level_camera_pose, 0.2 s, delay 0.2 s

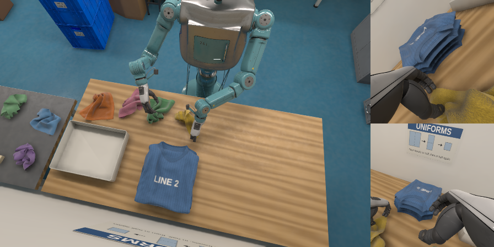R -174 980 490, 45 87 -20, -24 -9 -97, 50, tips 15 14 124, 21 79 125, 4 79 125. L 48 1169 396, 2 100 8, 25 -8 96, 40, tips 15 -20 124, 21 -74 125, 4 -74 125. Base. Camera 1982, -1 93 37, 100 1 0
R457745373545587480476491403050t500500500i500500500m500500500 L512792349502600508525492596040t500500500i500500500m500500500 B500500500

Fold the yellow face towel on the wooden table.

Rt500499500 L512794349502600508525492596040
